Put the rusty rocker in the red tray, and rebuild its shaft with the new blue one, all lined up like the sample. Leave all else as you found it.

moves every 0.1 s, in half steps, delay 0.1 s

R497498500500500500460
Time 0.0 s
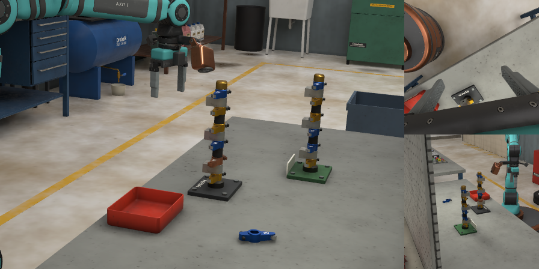C515 R481595720500600500558500581110

R503490490500498500500
R514482478500496500500
R529466455500492500500
R547452434500488500500
R558440418500486500500
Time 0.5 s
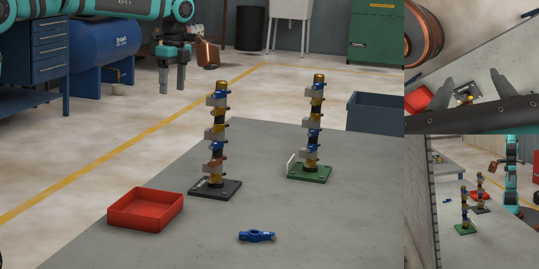C515 R485591715500600500555500584070

R563436410499486498500
R563436408499486498500
R563434409499484498500
R564434408499484498500
R564436409499484498500
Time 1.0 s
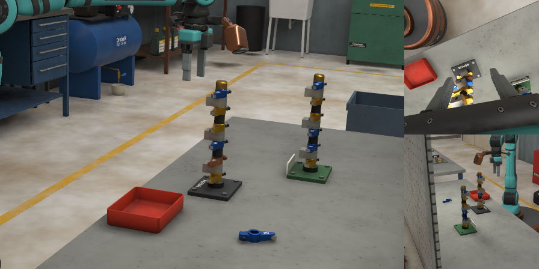C515 R500576694500600500544500590070

R563438410500484500500
R562438413500486500500
R553446424499488498500
R540456442499490498500
R523472464
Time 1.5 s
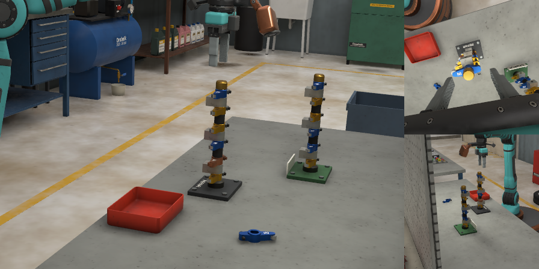C515 R515563674500600501534499594070

hold
hold
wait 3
R496496499
hold
R496494499
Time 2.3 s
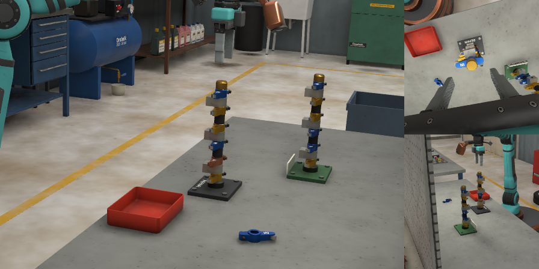C515 R517561671500600500532500595070

R496496499
hold
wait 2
E510499
E535496
E568493
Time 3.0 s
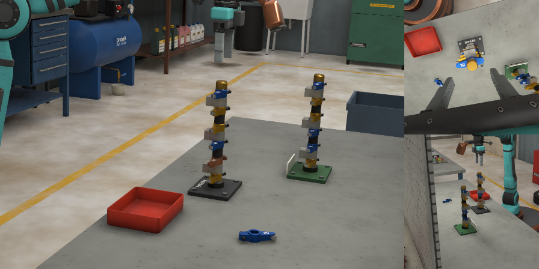C515 R517560671500600500532500595070

E597489
E611488
E605488
E581491
hold
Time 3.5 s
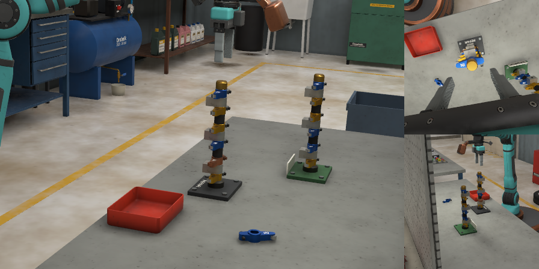C515 R517560671500600500532500595070

hold
hold
hold
hold
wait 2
R496516501500500500482
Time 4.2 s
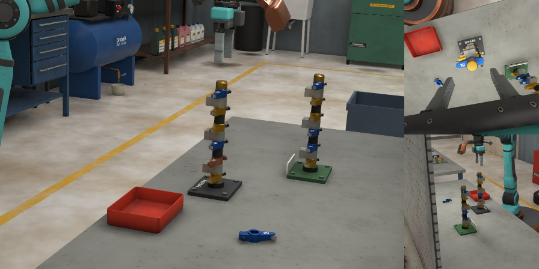C515 R517560671500600500532500595070

R494538502
R494564502
R494576502
R496570501
R496552501
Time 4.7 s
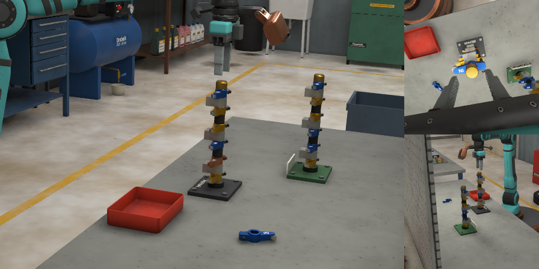C515 R517571672500600500532500595052

R496526501
hold
hold
R497496499500500500460
R497496499500500500460
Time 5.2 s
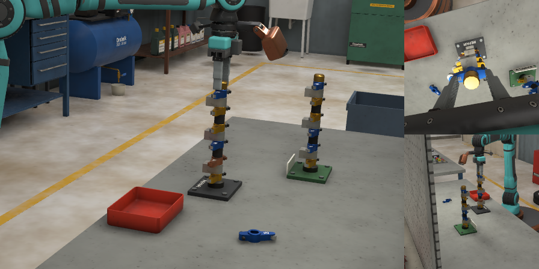C515 R516578672500600500532500595052

R497498499500500500460
hold
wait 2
R497498499500490500500
R497498499500478500500
R497498499499464498500
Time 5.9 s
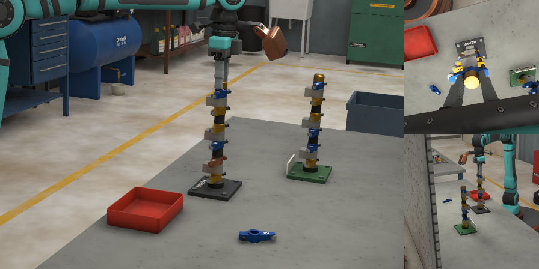C515 R516578672500600500531500595029

R498498501499452498500
R496498501500424500500
R496498501500398500500
R498496500500382500500
R498498502500376500500
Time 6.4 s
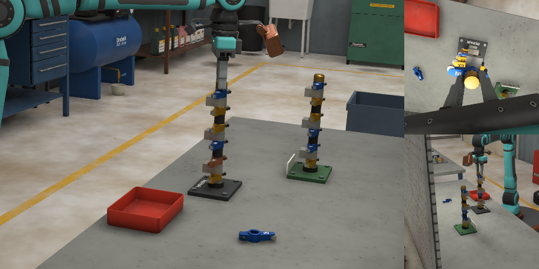C515 R516578672500600500482500598028

R497498501500376500500
R496498502500376500500
R496498501500376500500
R497498502500376500500
R496498501500376500500
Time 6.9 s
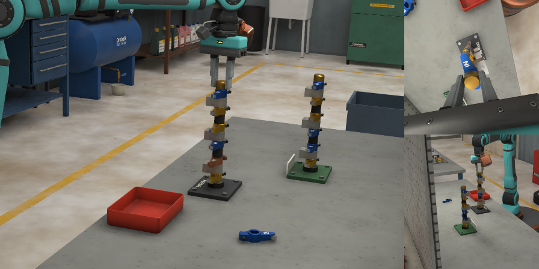C515 R517578671500600500407500536028

R494498503500376500500
R494498502500376500500
R493498502500376500500
R494498504500376500500
R493498502499376502500
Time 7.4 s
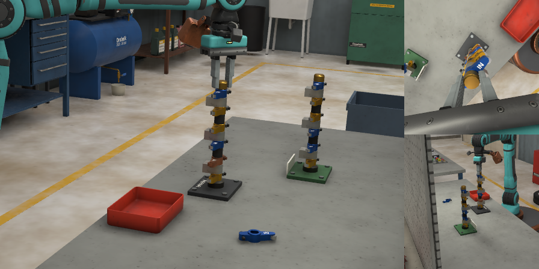C515 R517578672500600500420500440028

R493498501499376501500
R492498502498382501500
R492498501498410501500
R492498501500444502500
R492498500500474502500
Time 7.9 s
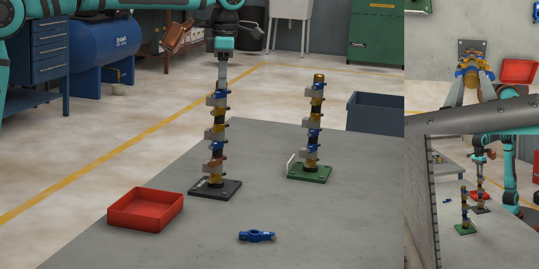C515 R517578672501600500502500400028

hold
R492498501
hold
hold
R492498501500500502513
R492498499
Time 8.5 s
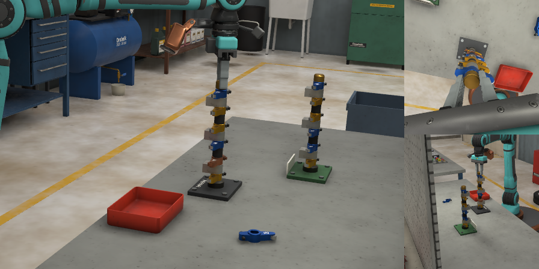C515 R517578672501600500514500401028

hold
hold
R498498500500526500500
R498496500500568500500
R498496500500604500500
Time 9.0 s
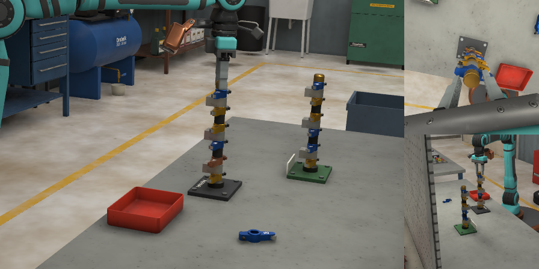C515 R516578672500600500510500400041

R498496498500620500500
R498498498500622500500
R497498499500622500500
R497498500502624499500
R497496500501624499500
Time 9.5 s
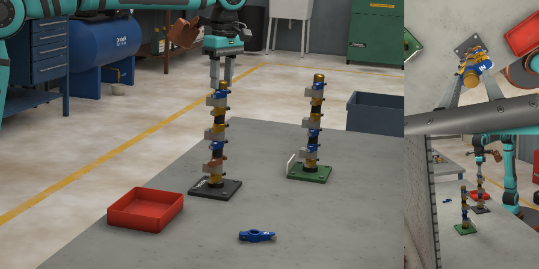C515 R516578672499600500427499432041

R496496500501624498500
R496496499500622500500
R498498500500622500500
R498498500500622498500
R498498501499624498500
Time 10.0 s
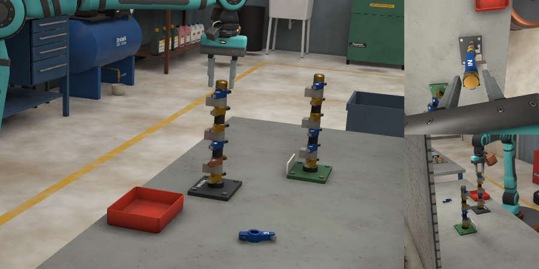C515 R517578672499600500404499526041

R496496500499624498500
R497496500500622500500
R496496499501622498500
R496498498501622498500
R496498499498624499500
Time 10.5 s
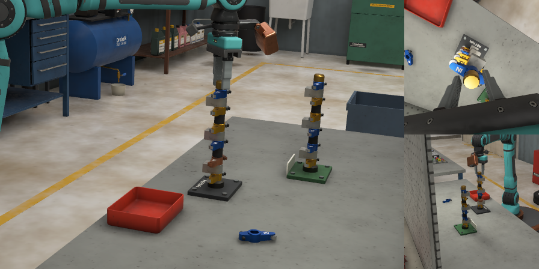C515 R517578672499600500471500596041

R498498500498624500500
R498498500500622500500
R496496501499622498500
R496496500500622500500
R497496500500622500500
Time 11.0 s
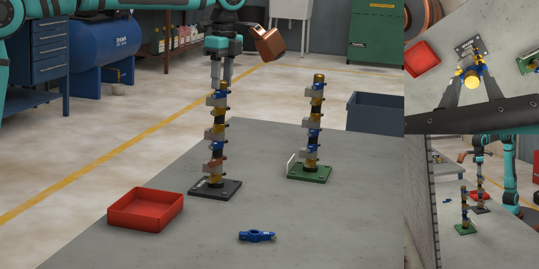C515 R517578672500600500566500575041

R498498499500624500500
R498498499500624500500
R496498499500622502500
R496496500500622502500
R498496500500622500500
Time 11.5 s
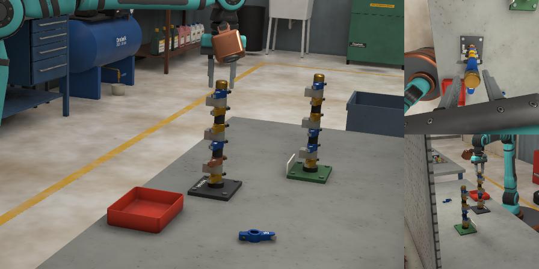C515 R516578672500600500599500484041

R498496501500606500500
R497498499500574500500
R497498500500540500500
R496498499500516500500
hold
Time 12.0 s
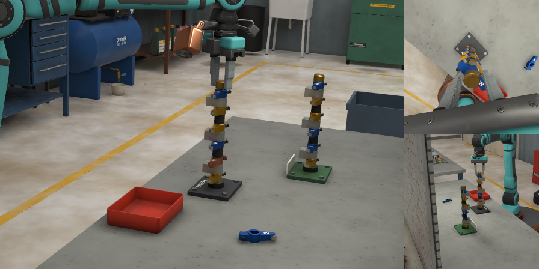C515 R517578672500600500563500422041

hold
R498496499500498500460
hold
hold
R497498500
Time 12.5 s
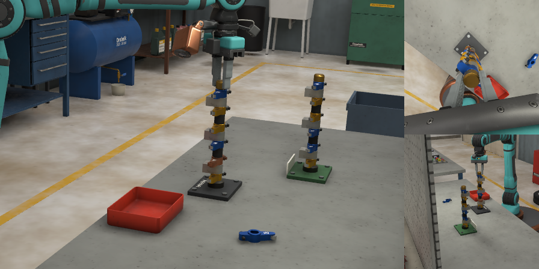C515 R517578672500600500561500421028

R497498500500476500500
R497498500500434500500
R497498500500396500500
R497498500500380500500
R496498500500378500500
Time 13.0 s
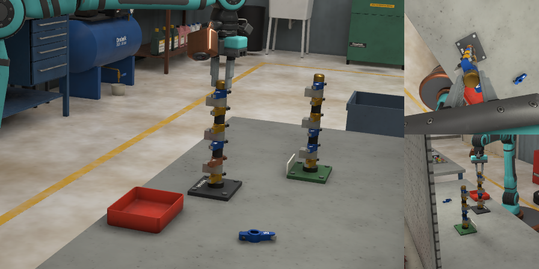C515 R517578672500600500590500457028

R496498501500378500500
R496498501500376500500
R496498502500376500500
R496498501500376500500
R495498502500378500500
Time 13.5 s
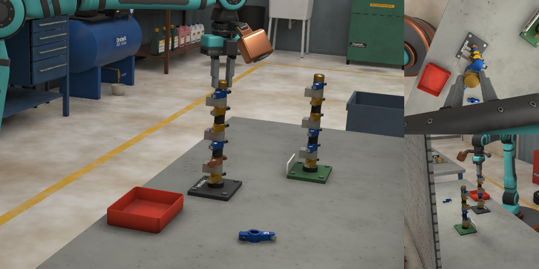C515 R517578672500600500585500553028

R494498501500378500500
R494498500500376500500
R493498499500376500500
R494498500500376500500
R494498499500378500500
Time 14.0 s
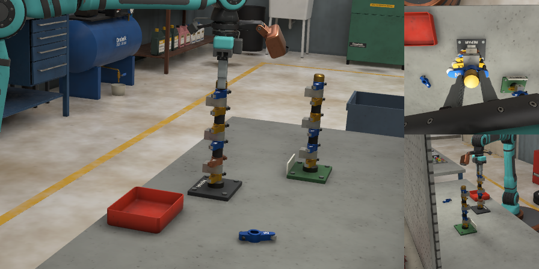C515 R517578672500600500500500600028

R494498499500378500500
R494498498500376500500
R494500499500376500500
R494500498500376500500
R493500498498378501500
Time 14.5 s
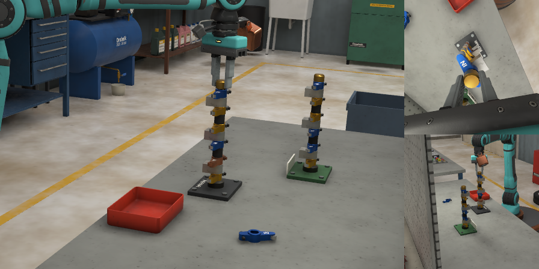C515 R517578672500600500415500553028

R495500498498378501500
R495500497498378501500
R496500498498376500500
R496500497498376500500
R496500499498376499500
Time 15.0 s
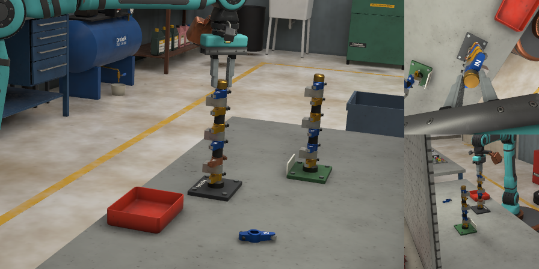C515 R517578672500600500410500457028

R497500498500378500500
R497500497500378500500
R496500498499376498500
R497500499500394500500
R498500498500426500500
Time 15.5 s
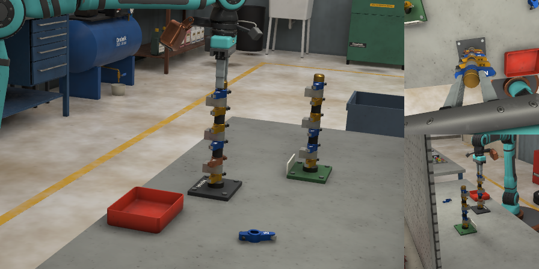C515 R516578672500600500488500401028

R498500498500460500500
hold
hold
hold
R498498500500500500513
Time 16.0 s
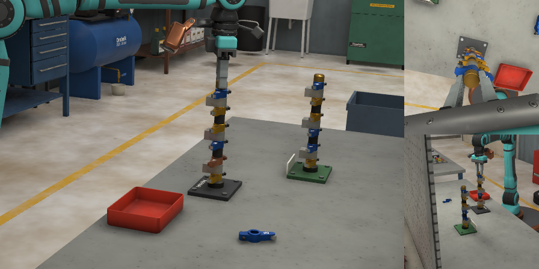C515 R516578672500600500514500401028

R498498500500508500500
R496496499500546500500
R496496499500588500500
R496496500500614498500
R498498500500622498500
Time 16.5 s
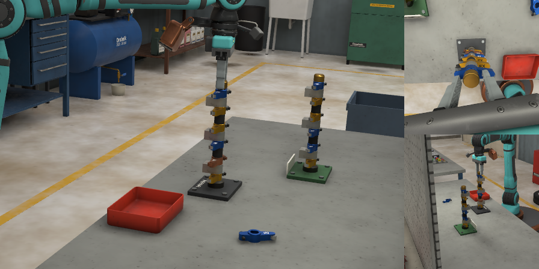C515 R516578672500600500478500403041

R497498499500622500500
R497498499500624500500
R497496500500624500500
R496496499501622498500
R496496498501622498500
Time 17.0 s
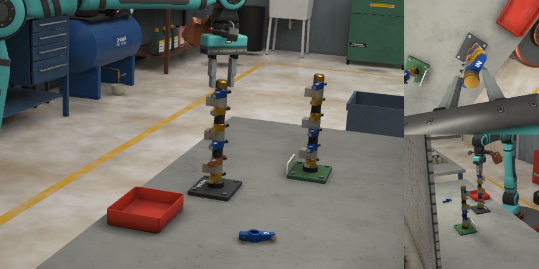C515 R517578672500600499406499467041

R496498499500622498500
R498498500500624498500
R498498500502624498500
R497496499502622499500
R497496499500622500500
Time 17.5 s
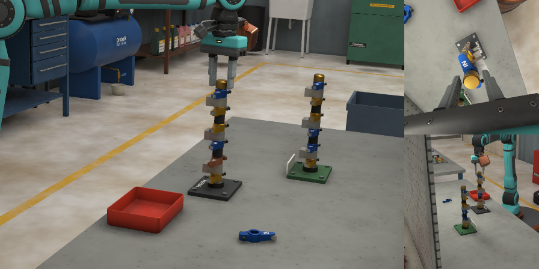C515 R517578672500600500422500563041

R497496500500622500500
R497498501498624499500
R496498500499624497500
R496498499500622498500
R496496500500622500500
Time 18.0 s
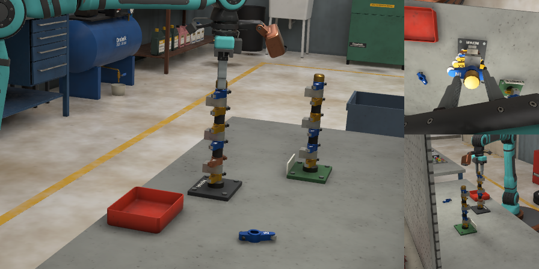C515 R517578672500600500511500599041

R498496498500622500500
R498496501500624500500
R497498500500624500500
R496498499500622500500
R497498498499622502500
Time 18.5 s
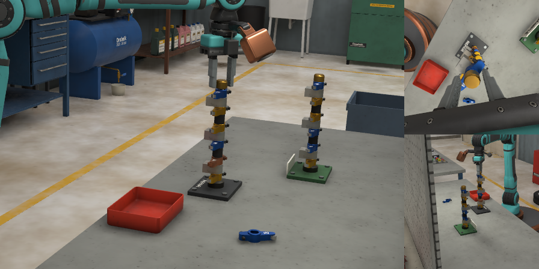C515 R516578672500600501590500543041

R498496499500622500500
R498496500500624500500
R496496500500624500500
R496498501501618502500
R498498501499588503500
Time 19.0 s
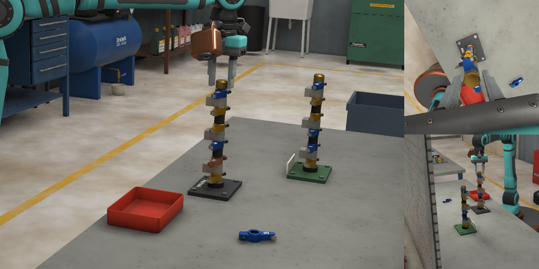C515 R516578672501600500585500447041

R497498500498556501500
R497496500500526500500
hold
hold
R498498499500500500460
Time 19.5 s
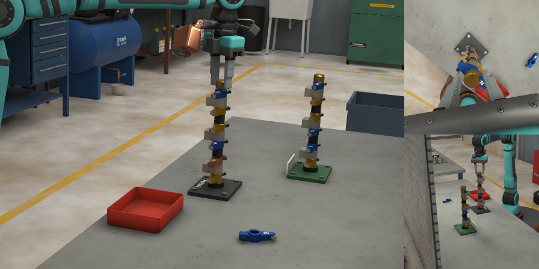C515 R516578672500600500561500421041

hold
hold
hold
R496498499500492500500
R496498499500454500500
R496498499500412500500
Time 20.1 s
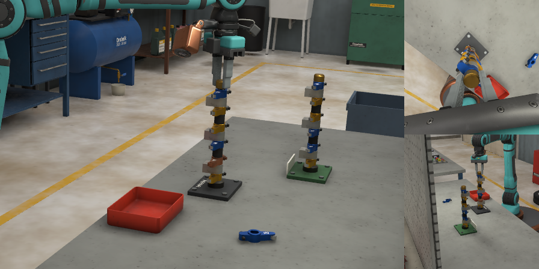C515 R517578672500600500562500422028

R497498500500384500500
R496498501500378500500
R496498500500376500500
R496498501500376500500
R496498500500376500500
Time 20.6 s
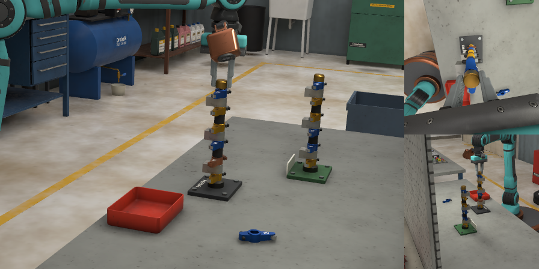C515 R517578672500600500600500495028

R496498499500376500500
R496498500500376500500
R496498500500376500500
R494498500500376500500
R494498499500376500500
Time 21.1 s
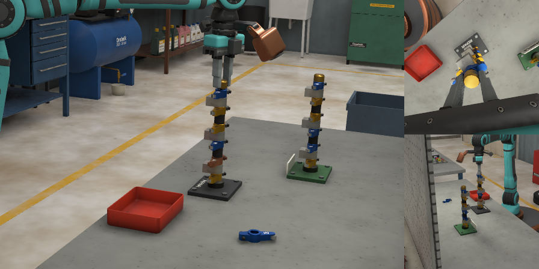C515 R517577672500600500557500582028

R494498501500376500500
R494498499500376500500
R494498500500378500500
R494498499500378500500
R494498500500376500500
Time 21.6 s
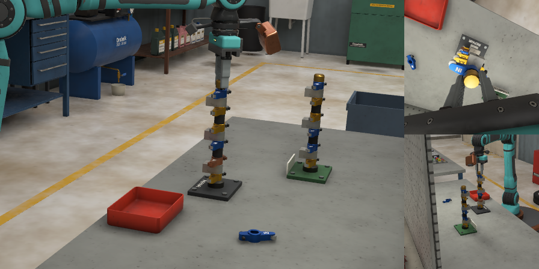C515 R517577672500600500461500592028

R494498498500376500500
R496500499500376500500
R494500499500376500500
R495500498500376500500
R496500499498376500500
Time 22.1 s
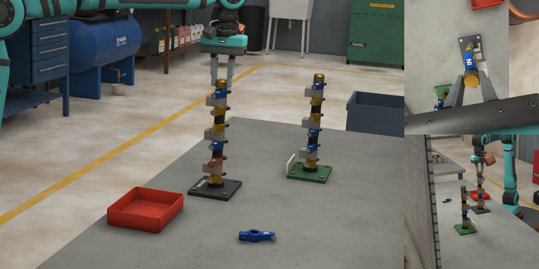C515 R517577672500600500401500516028

R496500498498376500500
R496500499500376500500
R496500498500376500500
R496500499500376500500
R496500498500376500500
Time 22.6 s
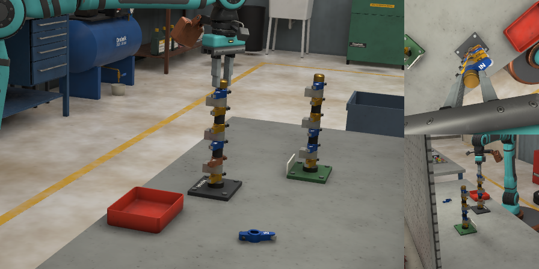C515 R517577672500600500434500425028

R496500498500382500500
R496500499500410500500
R496500499500444500500
R496500500500474500500
hold
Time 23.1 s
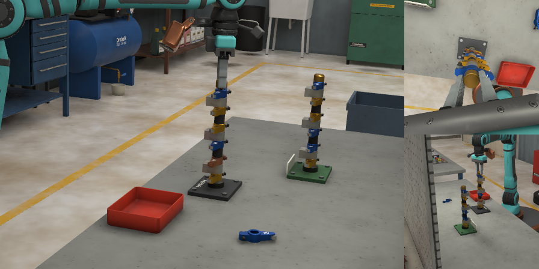C515 R517577672500600500509500400028

hold
hold
R496498499500500500513
R496498499500506500500
R496498499500544500500
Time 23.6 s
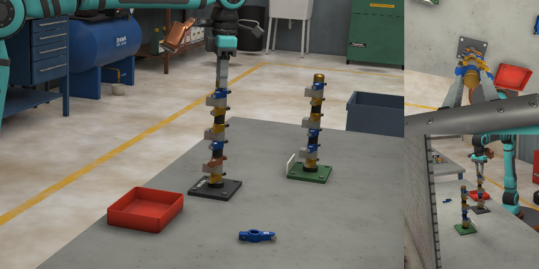C515 R517577672500600500513500401041

R498496500500586500500
R498496500500614500500
R498496498500622500500
R497498499500624500500
R497498499500624500500
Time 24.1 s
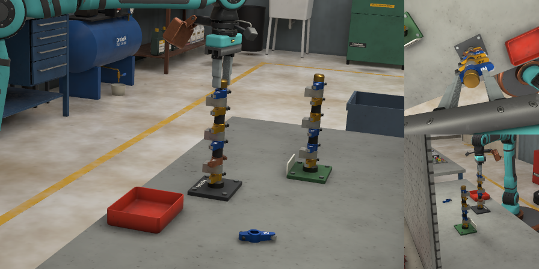C515 R517577672500600500442500419041

R497498500501624499500
R496496499501624498500
R496496498501622498500
R496496499500622500500
R498498500500622500500
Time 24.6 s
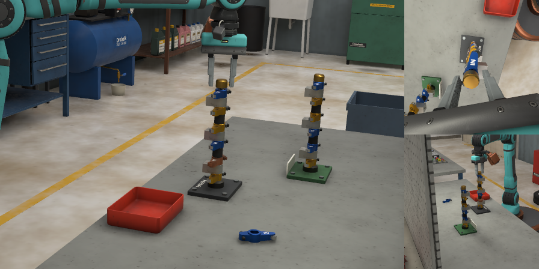C515 R516577672500600500400500507041

R498498500500624498500
R497498499499624498500
R496496500499622498500
R497496500500622500500
R497496501501622498500
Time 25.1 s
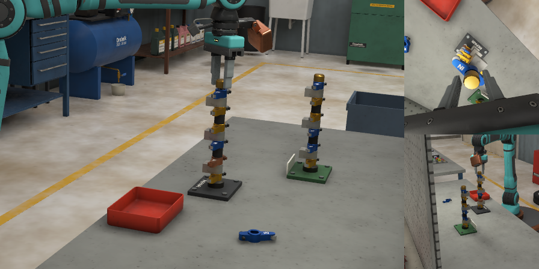C515 R516577672500600500452500588041

R496498498501624498500
R496498499498624500500
R496496500498622500500
R498498500500622500500
R497496499499622498500
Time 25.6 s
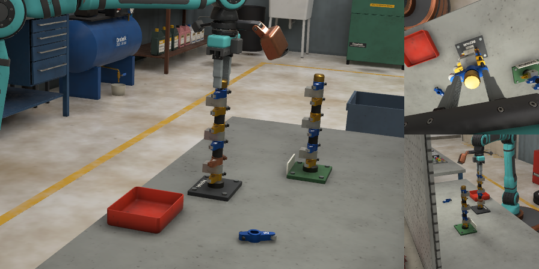C515 R517577672500600500549500587041

R497496500500624500500
R497496500500622500500
R497498501500622500500
R496498499500622500500
R496498499500624500500
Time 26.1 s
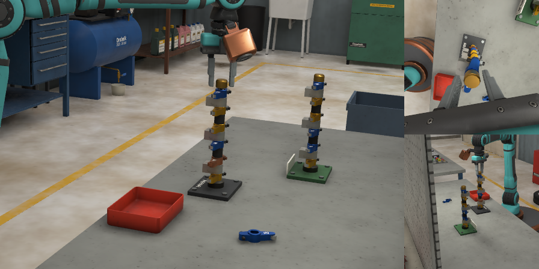C515 R517577672500600500600500505041

R498496500500624500500
R498496501501618502500
R497498499501590502500
R497498500500556500500
R496498499500526500500
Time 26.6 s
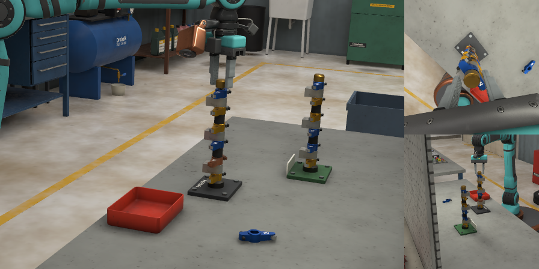C515 R517577672500600500567500425041

hold
hold
R497496500500498500460
hold
hold
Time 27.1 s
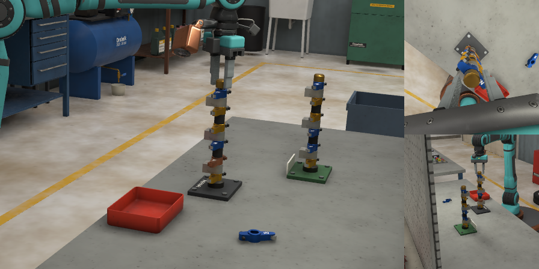C515 R516577672500600500561500421041

hold
hold
hold
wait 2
R497498500500494500500
R497498500500456500500
